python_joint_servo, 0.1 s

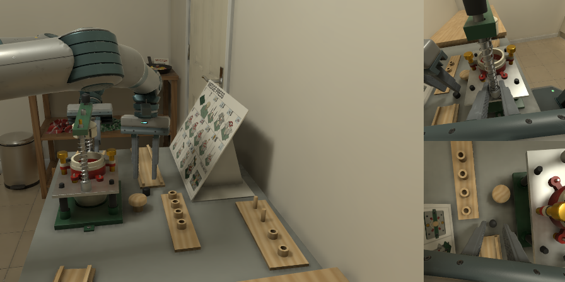R joints 100 2 -112 80 -76 81 -3, 609 33 864, -5 -17 -98, -97 24 1, 40. L joints 89 61 -106 127 120 -29 129, 461 94 916, -1 -83 -56, -100 1 0, 24. Torso joints 644. Base. Camera 536 -932 1326, 25 90 -35, 97 -25 4
right.servo_j([1.750, 0.034, -1.957, 1.390, -1.318, 1.411, -0.054])
right.gripper.move(0.040)
left.servo_j([1.546, 1.059, -1.846, 2.221, 2.091, -0.511, 2.258])
left.gripper.move(0.024)
torso.move(0.644)
base.move(0.000, 0.000, 0.000)

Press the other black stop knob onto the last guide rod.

right.servo_j([1.719, 0.030, -1.975, 1.384, -1.348, 1.383, -0.046])
left.servo_j([1.546, 1.061, -1.846, 2.221, 2.090, -0.510, 2.257])
left.gripper.move(0.014)
